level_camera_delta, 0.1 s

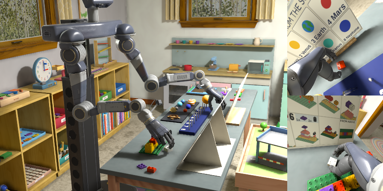R 99 667 1512, 33 92 19, 54 -2 -84, 38, tips 15 21 124, 23 74 125, 6 75 125, -10 40 65, -21 39 59. L 439 654 2001, 5 100 6, -89 2 46, 46, tips 15 -16 124, 23 -77 126, 6 -77 125, -10 -40 66, -21 -40 59. Base. Camera 1444, -1 27 96, 100 3 0

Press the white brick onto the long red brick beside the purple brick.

R501513500500500500502t500499500i500499500m500499500r500500502l500500501 L500500500t500500500i500500500m500500500r500500500l500500500 B500500500
